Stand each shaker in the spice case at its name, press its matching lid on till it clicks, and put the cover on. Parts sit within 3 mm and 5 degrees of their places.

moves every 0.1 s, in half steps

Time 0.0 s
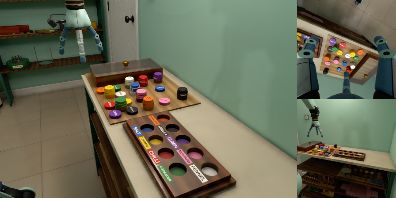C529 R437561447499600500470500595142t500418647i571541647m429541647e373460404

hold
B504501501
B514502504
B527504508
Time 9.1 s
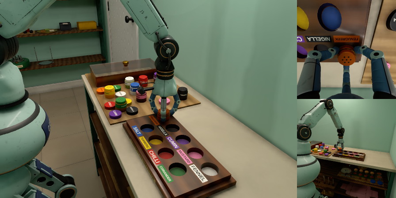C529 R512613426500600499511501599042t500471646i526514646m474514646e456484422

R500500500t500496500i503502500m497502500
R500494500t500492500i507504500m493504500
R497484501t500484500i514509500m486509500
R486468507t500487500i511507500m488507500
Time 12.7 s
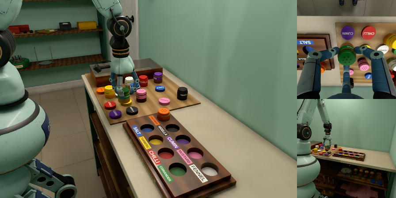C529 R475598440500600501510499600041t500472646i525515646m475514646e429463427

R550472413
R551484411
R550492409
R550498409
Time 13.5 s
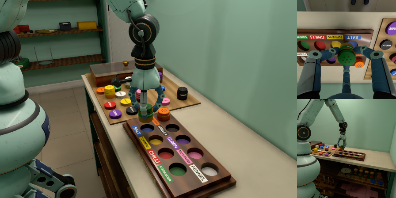C529 R497594400500600501510499600041t500472646i525515646m475514646e438467410

R550500409498502499500
R550500409
R550500409
R550502409
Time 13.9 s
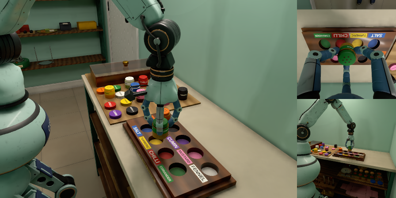C529 R508595380500600501511499599041t500472646i525515646m475514646e445473401

R550504409
R548508412
R537512431
R526514455
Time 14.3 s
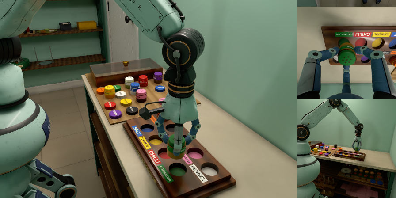C529 R517597363500600501511499599041t500472646i525515646m475514646e452482392

R513510477498500499500
hold
hold
hold
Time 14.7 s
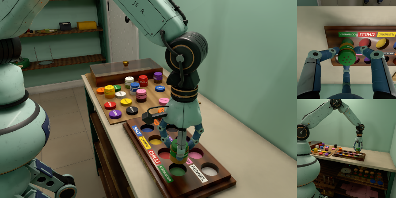C529 R518598362500600500510500599041t500472646i525515646m475514646e454484390

R503522504
R502544505t500519492i475484487m525485486
R503548504
R501538503
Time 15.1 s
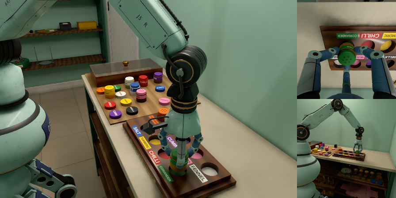C529 R518606362500600500511500599041t500472646i525515646m475514646e456487389

R499526502
R500522500
R500518500
R500518500
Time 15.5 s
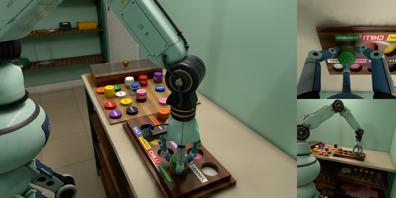C529 R518610362500600500511500599041t500472646i525515646m475514646e458490389

R500516500
R500512500
R500506500
hold
hold
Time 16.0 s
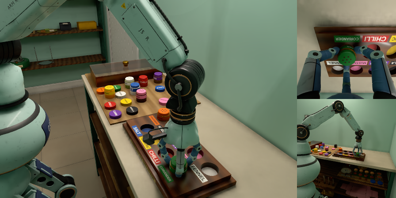C529 R518613362500600500511500599041t500472646i525515646m475514646e459492388

R500502500500498500500t500510497i487492495m513492495
Rt500500501i499500500m501500500
R500500500t500498500i502501500m498501500
R500500500t500496500i503502500m497502500
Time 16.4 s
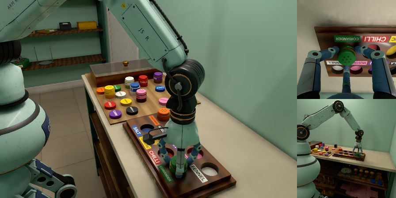C529 R518613362500600500510500600045t500470647i527516646m474515646e459492388

R500494500t500490499i509505500m491505500
R499482502t500484500i514508500m486508500
R498460508t500488500i510506500m489506500
R494446522
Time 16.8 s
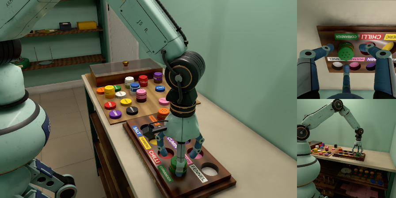C529 R518607364500600500510500600074t500455646i539522646m461522646e458489389

R485458555
R478480585
R475494601
R474500603
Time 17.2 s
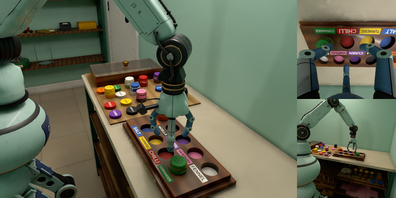C529 R513602382500600500510500600075t500454646i539523646m460523646e453481399

R473500604
R474500603
R475500601
R473500604
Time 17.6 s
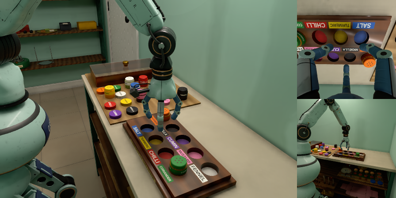C529 R507603405500600499510501600075t500454646i539523646m460523646e449476410

R472500602
R473500600
R474500603
R473500604
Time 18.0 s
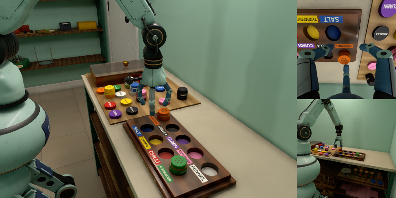C529 R501602427500600499510501600075t500454646i539523646m460523646e446474420

R471500604
R473500600
R474500603
R473502604502500501500
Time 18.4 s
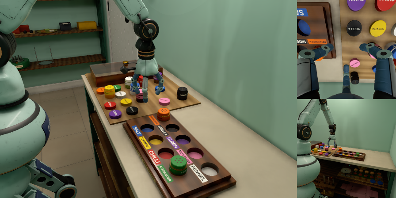C529 R495602450500600499510501600075t500454646i539523646m460523646e442473430

R472502602
R474502598
R479504581
R485506555
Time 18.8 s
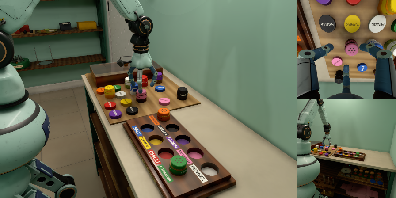C529 R490603469500600499510501600075t500454646i539523646m460523646e440475440

R492504527
hold
R500500500
hold
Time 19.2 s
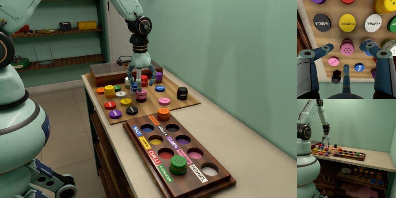C529 R489604471500600500510500600075t500454646i539523646m460523646e440476442

R500504500t500506501i495497501m505498501
R500524500t500512501i490494501m510494501
R502546501t500512500i490494500m510494500
R502550501t500513500i489494500m511494500
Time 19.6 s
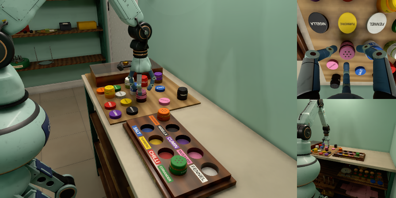C529 R489610471500600500510500600054t500466647i531518647m469517647e443479443

R500540500t500502499i498499499m502499499
R498522499t500507498i491495497m509495497
R500508500t500514495i482489493m518490493
Rt500522491i474485487m527485487
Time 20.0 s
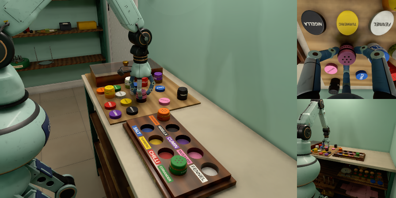C529 R489614471500600500510500600043t500472646i526515645m474515645e445482445

Rt500521491i474485487m526485487
hold
Rt500520492i474486487
R500496500
R501480498
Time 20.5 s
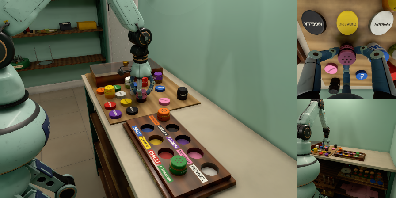C529 R489614471500600500510500600041t500473646i525514645m475514645e445482445

R503462495
R512442475
R523430451
R532442431
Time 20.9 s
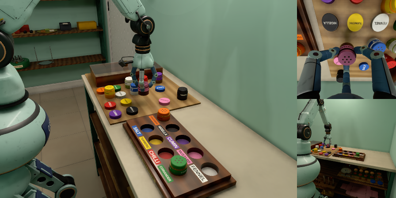C529 R493601464500600500510500600041t500473646i525514645m475514645e441475439

R538462419
R544476410
R544488408
R544494406
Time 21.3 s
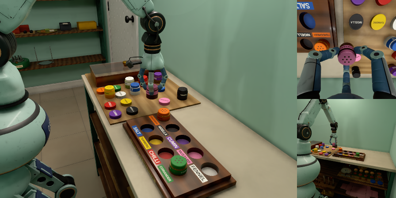C529 R501597447500600500510500600041t500473646i525514645m475514645e442473429

R544498408
R544500408
R544500406
R544500406
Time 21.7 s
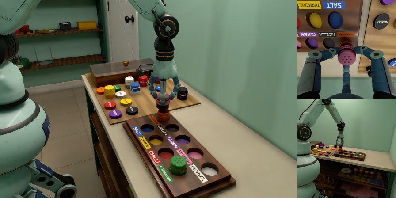C529 R512596424500600501510499600041t500473646i525514645m475514645e447475420

R543500405
R544500408
R544500408
R544500406
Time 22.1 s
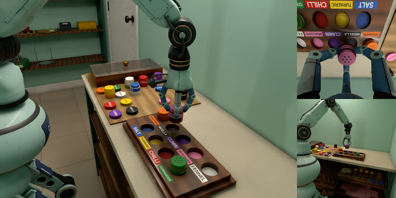C529 R521596403500600501510499600041t500473646i525514645m475514645e453480411

R544500406
R544502408
R540504411
R532504427
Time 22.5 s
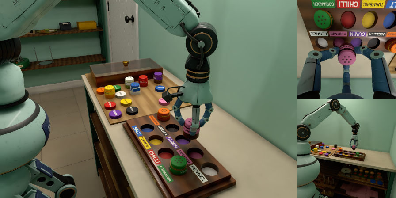C529 R531597383500600501510499600041t500473646i525514645m475514645e459487401

R524504449
R512502475
Ri474487487m526487487
hold
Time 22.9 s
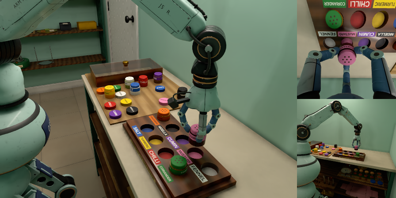C529 R533597378500600501510500600041t500473646i525515645m475515645e461491397

hold
R502524501
R502544501
R502548501
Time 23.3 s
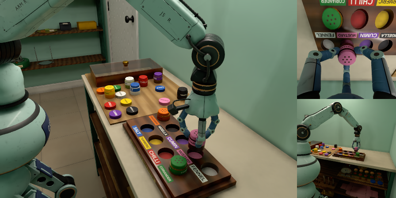C529 R533602379500600500510500600041t500473646i525515645m475515645e462493397

R500538500
R500528500
R500520500
R500520500
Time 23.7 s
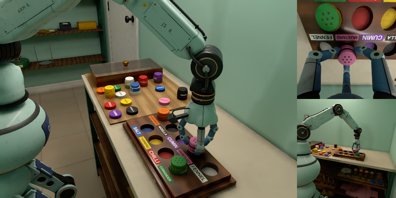C529 R533610379500600500510500600041t500473646i525515645m475515645e464497397

R500518500
R500514500
R500512500
hold
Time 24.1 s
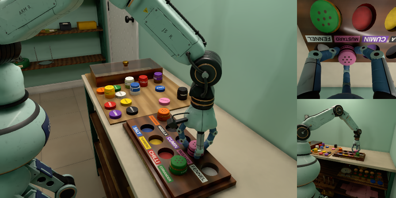C529 R533613379500600500510500600041t500473645i525515645m475515645e465499396

R500502500
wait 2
Rt500510496i486493495m514493495
Rt500501500i499500500m501500500
Rt500498500i502501500m498501500
R500500500t500496500i503502500m497502500
R500494500t500488500i509505500m491505500
R501482503t500483500i514508500m486508500
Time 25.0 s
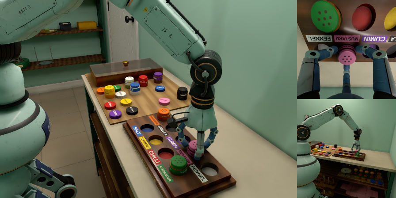C529 R533612379500600500510500600052t500467646i530517646m471517646e465498396

R500462509t500487501i510506501m489506501
R501448522m494503501
R501460554
R503480588
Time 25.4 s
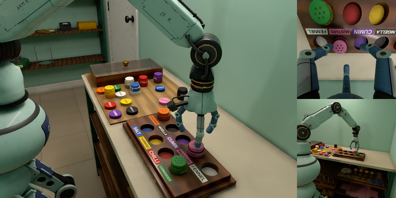C529 R533603387500600500510500600076t500454647i540523647m460523647e462493400

R504496604
R504500604
R501500605
R501500605
